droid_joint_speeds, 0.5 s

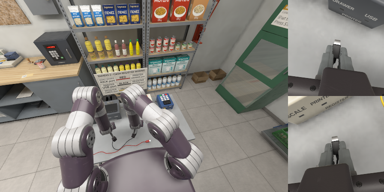R joints -33 52 16 117 42 -31 8, 415 -51 87, 46 -12 -88, -26 -96 -1, 15. L joints -8 44 27 120 16 -38 6, 419 177 96, 46 11 -88, 23 -97 0, 15. Torso joints 867. Base. Camera 19 -16 880, 64 -14 -75, -22 -98 0

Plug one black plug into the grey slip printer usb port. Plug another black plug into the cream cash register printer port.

[0.32, 0.21, 0.01, -0.30, -0.62, 0.03, -0.18, 1.00, -0.10, 0.33, -0.08, -0.44, -0.21, 0.17, -0.11, 1.00, 0.000, 0.000, 0.000, 0.000]
